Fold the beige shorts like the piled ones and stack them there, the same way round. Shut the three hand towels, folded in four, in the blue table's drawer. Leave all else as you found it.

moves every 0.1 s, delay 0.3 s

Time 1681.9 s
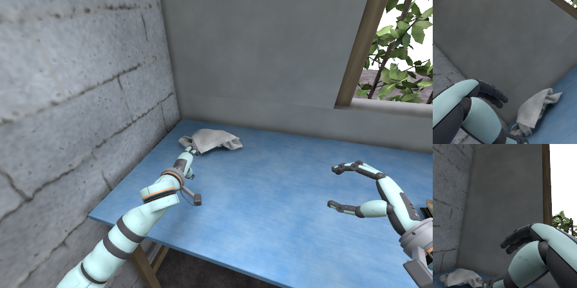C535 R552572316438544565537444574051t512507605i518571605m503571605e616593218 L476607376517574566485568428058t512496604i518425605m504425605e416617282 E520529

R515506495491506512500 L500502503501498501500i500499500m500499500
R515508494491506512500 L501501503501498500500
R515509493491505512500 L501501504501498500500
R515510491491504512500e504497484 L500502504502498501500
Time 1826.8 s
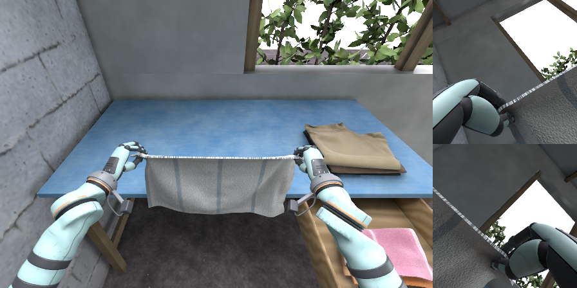C538 R555594358497559581502419559000t516533604i517545605m503538605e584620249 L448595361537555575498581442000t513462602i518457604m507454604e404617253 E500531

R501506521 L500506521498500500500
R501506521498500500500 L500506521498500500500
R501507521498500501500 L500506520497500500500
R501507521498500501500 L500507520
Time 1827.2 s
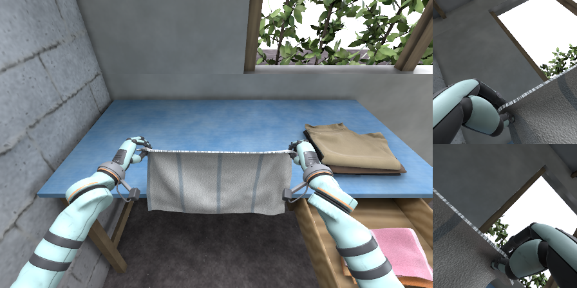C538 R555598368497561579502421561000t516533604i517545605m503538605e582618256 L448598371536557573498579439000t513462602i518457604m507454604e406614261 E500531

R501507520497500500500 L500507520498500500500
R500507520 L500507520497500500500
R501507520498500500500e498489518 L500507521497499501500
R501507520497500500500 L501507521498500501500
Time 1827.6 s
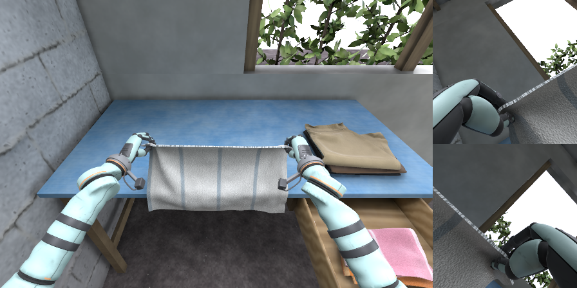C538 R555602378497563577502423563000t516533604i517545605m503538605e581614264 L448602380537559572498577437000t513462602i518457604m507454604e407610268 E500531

R501506520 L501507520498500500500
R500506521498500500500 L500506520497500500500
R500506521498500500500 L500506521
R500505521498500500500 L500506521498500500500
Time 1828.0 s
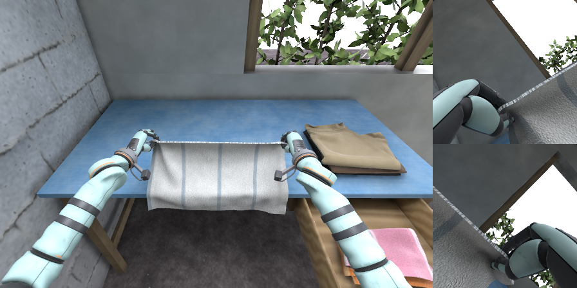C538 R555606387497566575502425566000t516533604i517544605m503538605e579610271 L449606390536562569498575434000t513462602i518457604m507454604e409604277 E500531

R501505521498500500500 L500506521498499500500
R501505520498500500500 L501506521497499500500
R500505520498500500500 L501505519
R500503515 L499502514
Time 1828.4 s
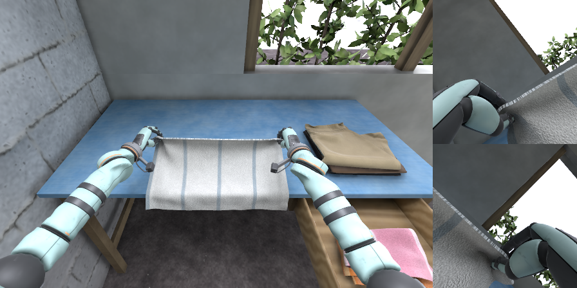C538 R556610397497568573502427568000t516533604i517544605m503538605e575604279 L449610400537564567498573431000t513462602i518457604m507454604e411596286 E500531

R500501508499500501500 L498500509499500501500
R500499502 L499498503
hold
hold
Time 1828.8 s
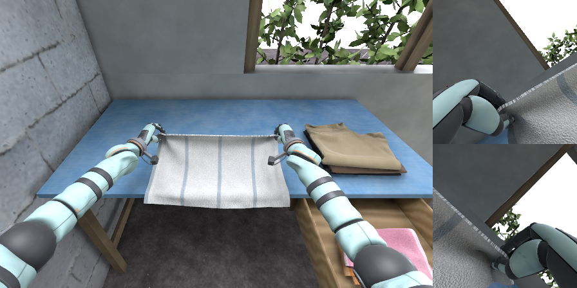C538 R556613405497570571502429570000t516533604i517544605m503538605e571599285 L449613408536566566498571430000t513462602i518456605m507453604e416586294 E500531

hold
hold
hold
L501497496
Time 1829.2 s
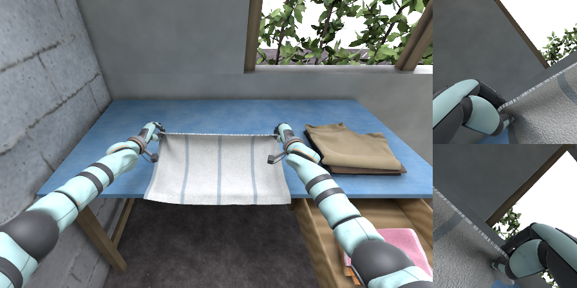C538 R556613406496570571502429570000t516533604i517544605m503538605e571598286 L449613409536566565498571429000t513462602i518456605m507453604e416585295 E500531

hold
hold
hold
hold
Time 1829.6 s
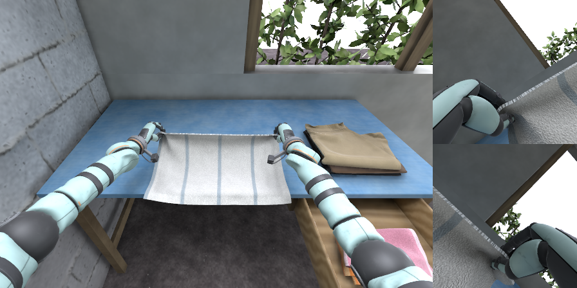C538 R556613406496570571502429571000t516533604i517544605m503538605e571598286 L449613409536567565498571429000t513462602i518456605m507453604e416585294 E500531

B507500499
B520499498
B533499498
R501504506499500500500 B540499497
B541498497
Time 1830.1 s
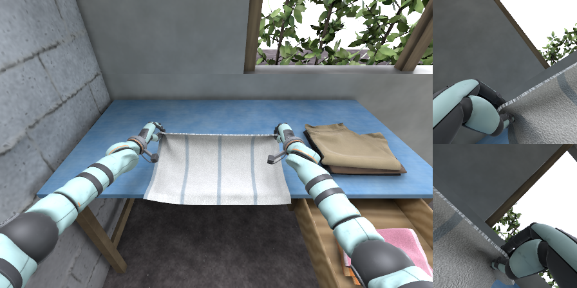C538 R556612407497570571502429570000t516533604i517544605m503538605e571598290 L449612410536566566498571430000t513462602i518456605m507453604e416585298 E500531

B534498497
B521499498
hold
hold
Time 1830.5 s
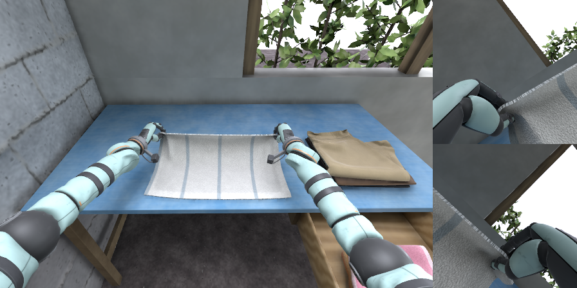C538 R556614406497571570502430571000t516533604i517544605m503538605e571598285 L449614409536567565498570429000t513462602i518456605m507453604e416585294 E500531

hold
hold
hold
hold
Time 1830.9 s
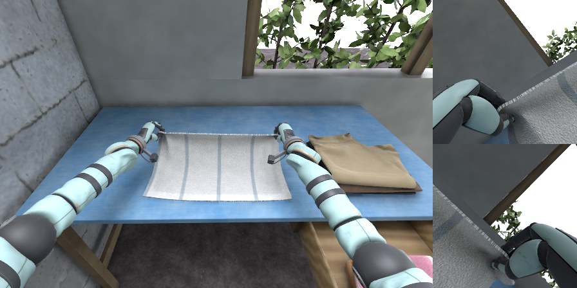C538 R556612406497570571502429570000t516533604i517544605m503538605e572599286 L449612409536566566498571430000t513462602i518456605m507453604e415586295 E500531

hold
L500496495
hold
hold
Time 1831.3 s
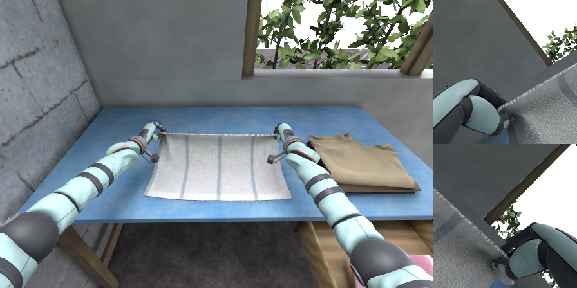C538 R556613406497571571502429571000t516533604i517544605m503538605e571598285 L449613409536567565498571429000t513462602i518456605m507453604e416585294 E500531

hold
R499502498 L499502497
R498505497 L497505495
R497508495499499500500 L496508492499499500500
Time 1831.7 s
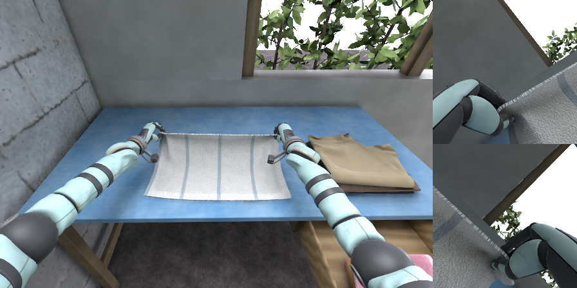C538 R556613406497570571502429571000t516533604i517544605m503538605e571598286 L449613409536567565498571429000t513462602i518456605m507453604e416585295 E500531

R497510493 L496510490
R498509492 L497510488
R498507490499500500500 L498507488499499500500
R499504489 L500504486
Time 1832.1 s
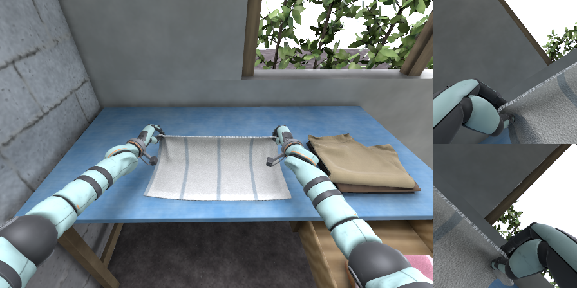C538 R555617405496571570501430571000t516533604i517544605m503538605e570600285 L447617407535567565498570429000t513462602i518456605m507453604e415588292 E500531

R500502487499500500500 L501501485499500500500
R500500484498499500500 L501500484
R501500481 L501499482499500499500
R501500480499500500500 L501499481
